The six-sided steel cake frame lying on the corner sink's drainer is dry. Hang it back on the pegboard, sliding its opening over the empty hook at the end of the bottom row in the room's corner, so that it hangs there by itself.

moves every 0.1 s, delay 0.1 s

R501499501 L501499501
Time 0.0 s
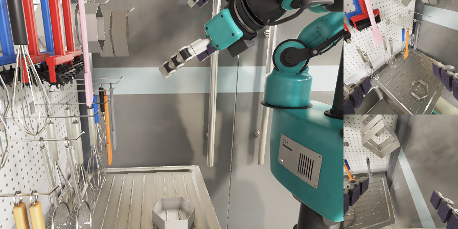C517 R520475519428561532535493593116e660459454 L504516393440553560562483577116e621430395

R501500501
R502502501e500504500 L501502500e500504500
R502506500e500508500 L501506500e500508500
R502511500e500513500 L501511500e500513500
R501515500e500517500 L502515501e500517500
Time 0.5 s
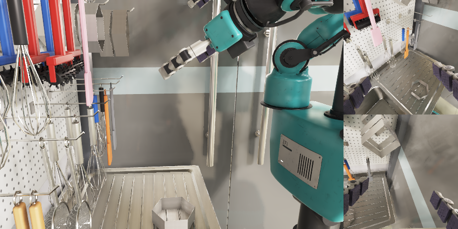C517 R521476519428561532535493593116e660461454 L504518392440554560561482577116e620432395

R501520501e500521500 L502519501e501522500
R501524501e500525500 L501524501e500525500
R501528501e501528500 L501528500e498527499
R501532501e501530499 L501532500e496528498
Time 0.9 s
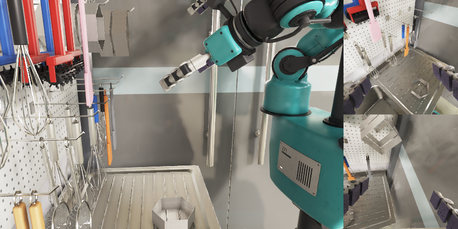C517 R520484519428561532535493593116e660469454 L504525393440553560561482577116e620439395

R501532500e501530499 L501531500e497529498
R502530500e501530499 L501530501e498529499
R502529500e501529500 L502528501e499528499
R502526501e500528500 L502526501e500527500
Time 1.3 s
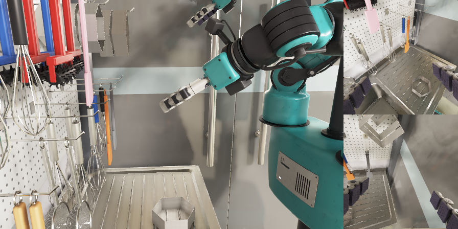C517 R520494519428561532535493593116e660479454 L504536392440553560562482577116e619449395

R501526501e500527500 L502526500e500527500
R501526501e500527500 L501526500e500527500
R501526501e500527500 L501525500e500527500
R501527500e500528500 L501526501e500527500
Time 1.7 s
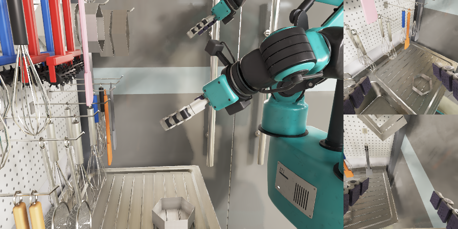C517 R520503519428561532535493593116e660488454 L504545392440553560561482577116e619458395

R502526501e500528500 L501525501e500527500
R502525501e500528500 L501525501e500527500
R502526501e500528500 L501526500e500527500
R501526500e500527500 L501526500e500527500
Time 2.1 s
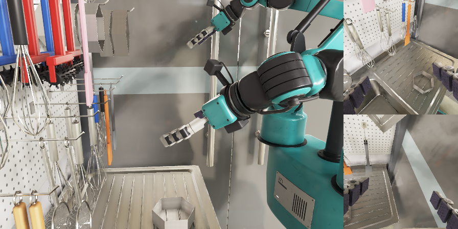C517 R521512519428561532536493593116e660497454 L504554393440553560561482577116e619467395

R501526500e500527500 L501526500e500527500
R501525500e500527500 L501525501e501527500
R501526501e500527500 L501526501e500527500
R501526501e500527500 L501526501e500527500
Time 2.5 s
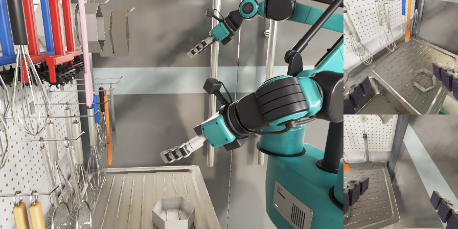C517 R521521519428561532535493593116e660506454 L504563393440553560561482577116e619476395

R501526501e500527500 L501525500e500527500
R501525500e500527500 L501524500e501527501
R502526500e500528500 L501525500e500527500
R502525500e500527500 L502525501e501527500
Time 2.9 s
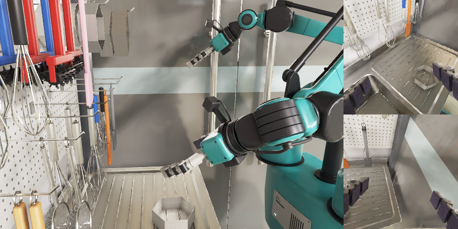C517 R520530519428561532535493593116e660514454 L504571392440553560562482577116e619485395

R501526501e500527500 L501526501e500527500
R501526501e500527500 L501526501e500527500
R501527501e500527500 L501526500e499527500
R501526501e500527500 L501526500e500527500
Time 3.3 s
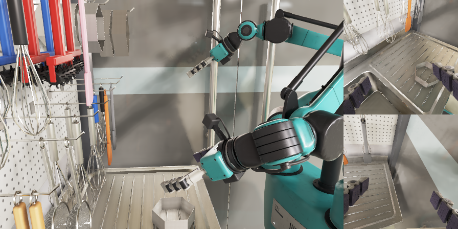C517 R521539519428561532535493593116e660523454 L504580393440553560561482577116e619494395

R501525500e500527500 L501525500e500527500
R501525500e500527500 L501525501e500527500
R501526500e500527500 L501525501e500527500
R501525501e500527500 L501525501e500527500
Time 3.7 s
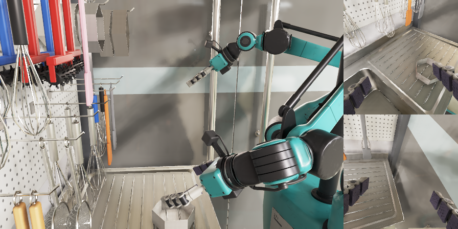C517 R520548519428561532535493593116e660532454 L504589393440553560562482577116e619502395

R501526501e500528500 L501526500e500527500
R501526501e500528500 L501526500e500528500
R502526500e500528500 L501525500e501528501
R502523500e500527500 L501523500e502527501
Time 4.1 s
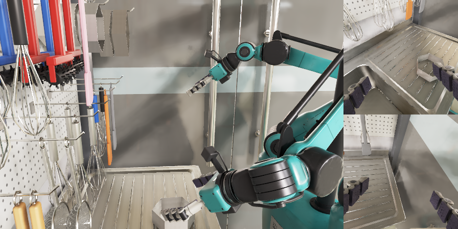C517 R520557519428561532535493593116e660541454 L504598393440553560561482577116e619512395

R502519500e499526500 L501519500e504527502
R501515501e499520500 L501515501e504522502
R501511501e499514500 L501510501e503515501
L501505501e500507500
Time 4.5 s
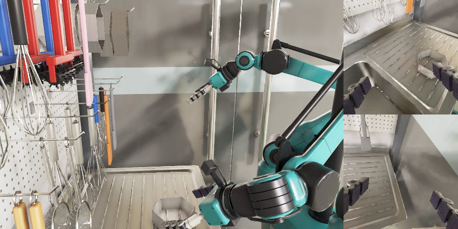C517 R521564519428561532535493593116e660549454 L504605393440554560561482577116e621519395

hold
hold
L501500500
hold
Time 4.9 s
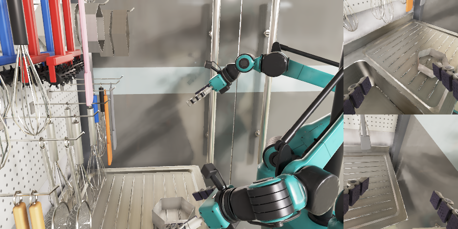C517 R521565519428561532535493593116e660549454 L504606393440553560561482577116e621520395

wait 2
L502500505500500500460
L504502510499501500460
L506506521498502500460
L509511531497503500460
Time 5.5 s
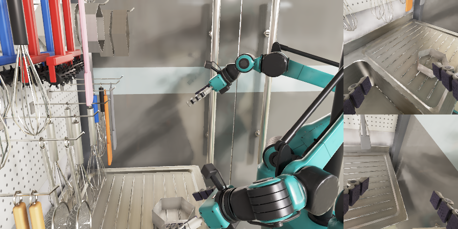C517 R521565519428561532536493593116e660549454 L505607394441554560562483577103e621520396

L512516543495505500460
L514519551494507500470
L515521557493508500500
L516522559492509500500
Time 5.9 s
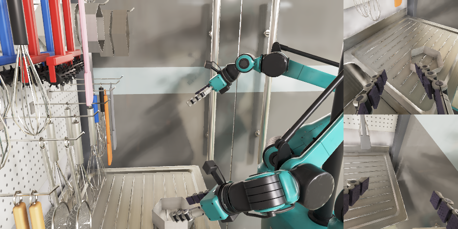C517 R521565519428561532536493593116e660549454 L508612408444557560566487574045e625520397

L518521560492509500500
L519520560492509500500
L519519559493509500500
L519518558493509500500
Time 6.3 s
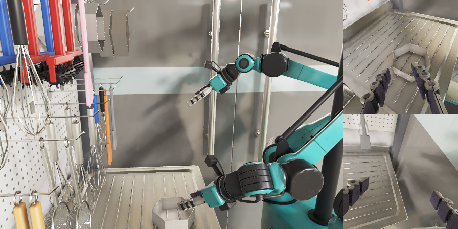C517 R521565519428561532536493593116e660549454 L514620428450563560573494568046e627520396

L517516553494508500500
L515515548494507500500
L510515538495506500500
L505515529
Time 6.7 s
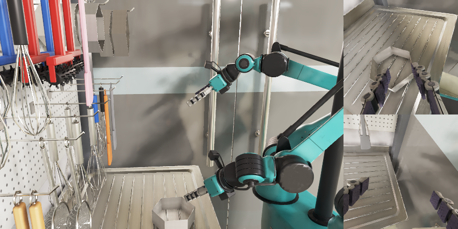C517 R521565519428561532536493593116e660549454 L519626445455567559578499562046e624520396

L502513519
L500509512
L500505506500501500500
hold
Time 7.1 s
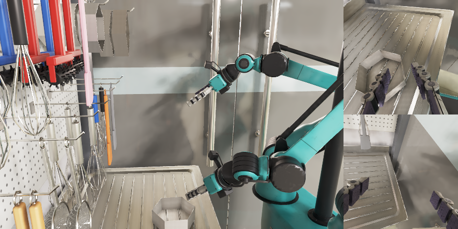C517 R521565519428561532536493593116e660549454 L520630451456568559580500560046e618520397

hold
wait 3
L501498499
hold
hold
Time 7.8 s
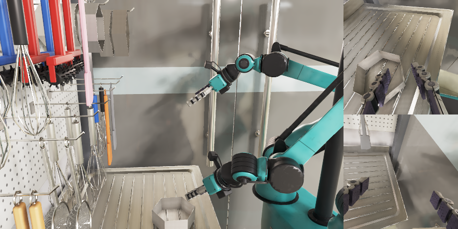C517 R521565519428561532535493593116e660549454 L520630451457568559580500560046e618520397

L501498500
hold
hold
L499503502
L497509505
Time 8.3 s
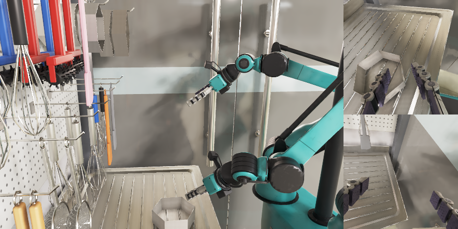C517 R521565519428561532535493593116e660549454 L520630451456568559580500560046e618520397

L493519510
L490527513
L488531516
L488531516
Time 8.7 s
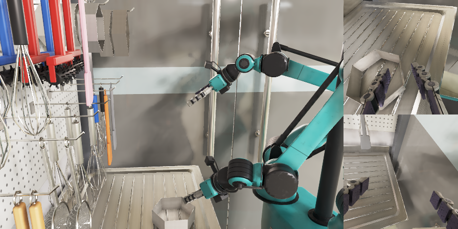C517 R521565519428561532535493593116e660549454 L517638455456568559580500560046e604522401

L490528514499500500500
L492523511
L495516508
L497509505
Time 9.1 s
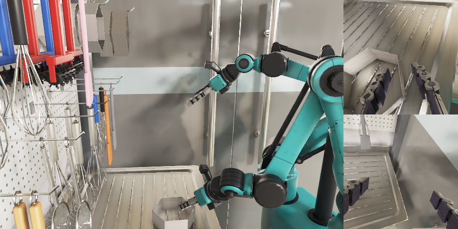C517 R521565519428561532535493593116e660549454 L514647460456568559580500560046e591526406

L499504503
L500501501
hold
L501499500500500500460
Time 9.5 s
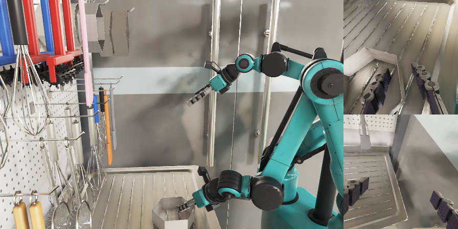C517 R521565519428561532535493593116e660549454 L513648460456568558580500560046e589527407

L501498500500500500460
L501498500500500500460
L501498499500500500470
hold
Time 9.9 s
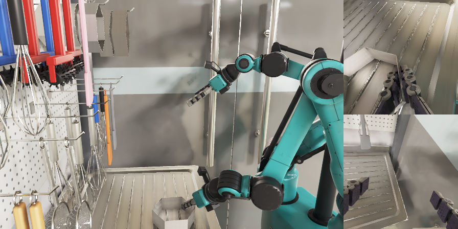C517 R521565519428561532535493593116e660549454 L513648460456568558580500560001e589527407

hold
L501499500
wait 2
L501494501
L500488502
L498479509
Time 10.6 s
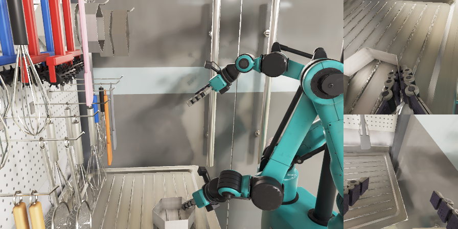C517 R521565519428561532535493593116e660549454 L513648460457568558580500560001e590526407

L496472517499501502500
L493469529496504506500
L489470538493507511500
L486473542490509515500
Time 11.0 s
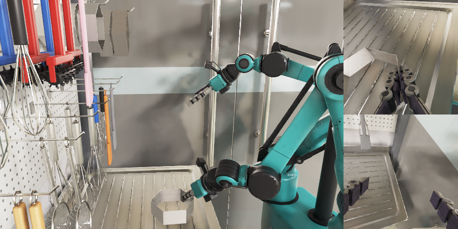C517 R521565519428561532536493593116e660549454 L511640467456569557582504558001e599523406

L483476543489511517500
L481478541488512518500
L479479540488512519500
L477479538488512519500
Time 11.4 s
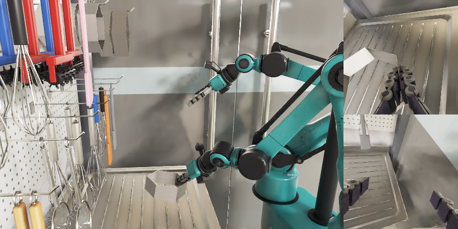C517 R521565519428561532536493593116e660549454 L506632481450568554585526545001e600523409

L476478537488511519500
L474475534488511519500
L473473531487511519500
L472471527487512518500
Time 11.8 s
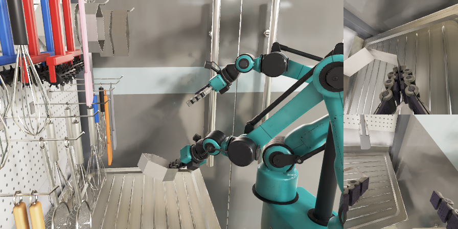C517 R521565519428561532536493593116e660549454 L497626493443564552582549529001e599525413

L471469525487512518500
L470467522488512518500
L470465519488511519500
L471463516488511519500
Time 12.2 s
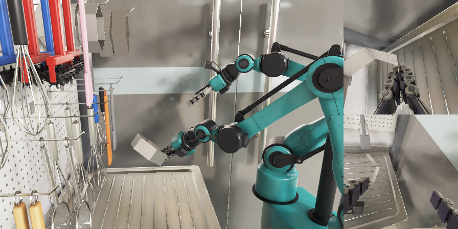C517 R521565520428561532536493593116e660549454 L487616502438559551573568509001e597526415

L471461514488511519500
L472460512487512519500
L473459511487512519500
L475457511488512519500
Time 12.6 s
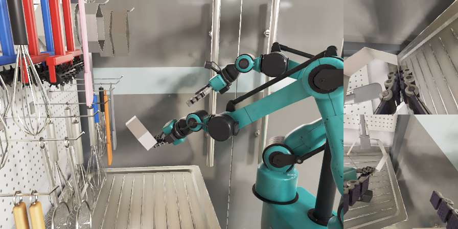C517 R521565519428561532536493593116e660549454 L478604507433553552557582490001e595526416

L476456511488511519500
L478456512488511519500
L480456513488511519500
L483456515488511518500
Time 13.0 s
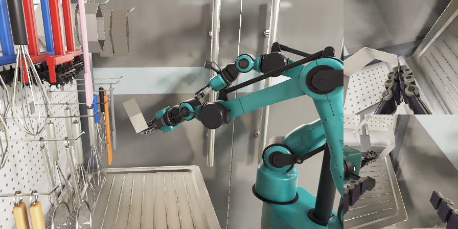C517 R521565519428561532535493593116e660549454 L470590511430546554536589471001e594527417

L486457517488511518500
L489460519489510516500
L493464520490509515500
L495469521493507512500
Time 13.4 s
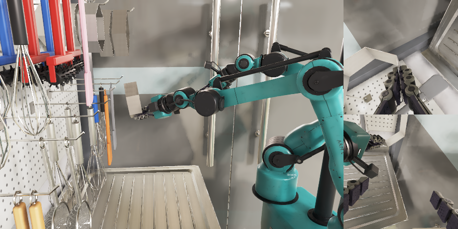C517 R521565519428561532536493593116e660549454 L465577517428540557515589456001e593528418

L498473520495505509500
L500479517
L501485512499502503500
hold
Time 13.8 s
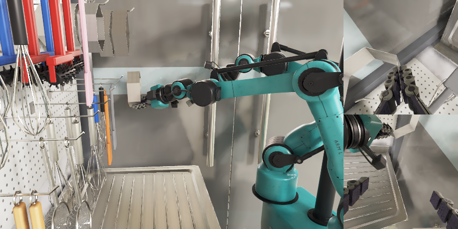C517 R521565520428561532536493593116e660549454 L463569524428537558504587450001e592529420

L501495502
hold
hold
hold
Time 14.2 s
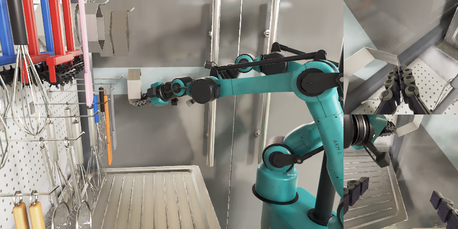C517 R521565519428561532535493593116e660549454 L463568525428536559503587450001e591529421

hold
hold
L502498499
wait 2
L498498498
L492498498
L481498497
L472498497
L466497496
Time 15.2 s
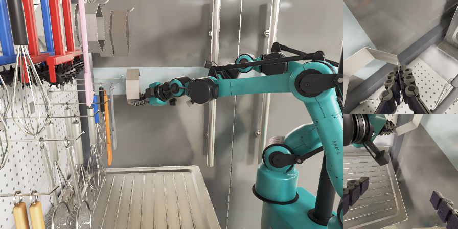C517 R521565519428561532535493593116e660549454 L460568524428536559503587450001e588531422

L463498496
L463499496501500501500
L465502496
L470506496
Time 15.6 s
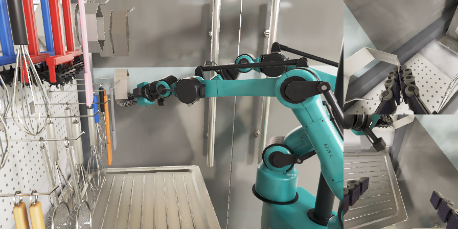C517 R521565519428561532535493593116e660549454 L447569524428536559503587450001e579536425

L476510497
L485514498
L491514498
L497512498
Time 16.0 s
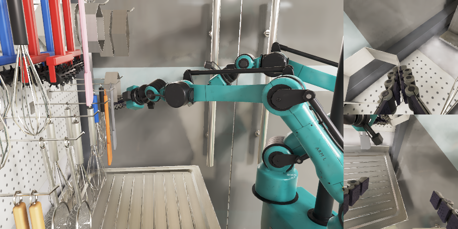C517 R521565519428561532535493593116e660549454 L439573523428536559502587450001e574541427

L500507499
L501503499
hold
hold
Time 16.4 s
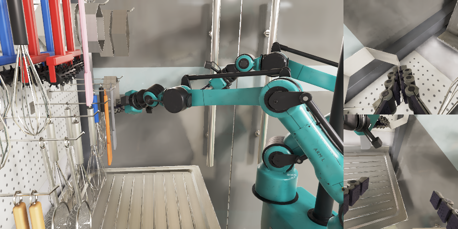C517 R521565519428561532535493593116e660549454 L438576523428536559502587450001e573541427

hold
hold
L502499500
L502501500
L502502500
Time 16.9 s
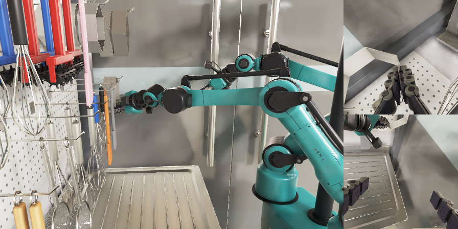C517 R521565519428561532535493593116e660549454 L438576523428536559502587450001e573541428

L501502500
L501502500
L501502499
L502502499
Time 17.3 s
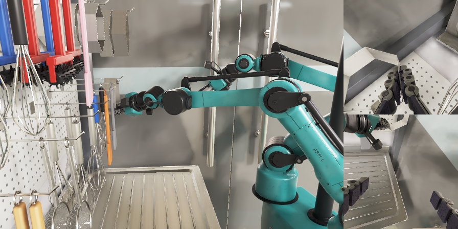C517 R521565519428561532535493593116e660549454 L438578524428535559502587451001e573541428

L501498499
hold
hold
hold
